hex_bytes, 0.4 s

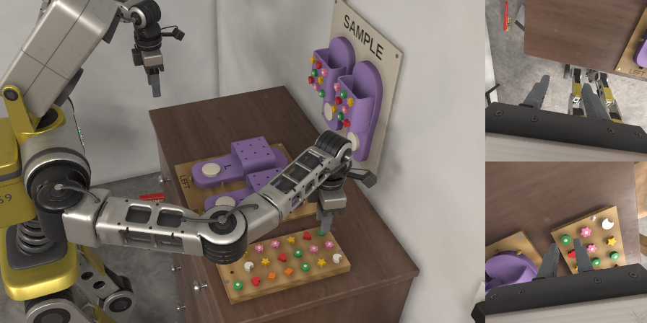R 181 878 828, 1 100 0, 15 0 -99, 27. L -239 781 1235, 0 100 0, 31 0 -95, 56. Base. Camera 920, 0 65 76, 100 0 0

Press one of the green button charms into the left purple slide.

7FF7FA948800800800C228008008008008008007E2800800800
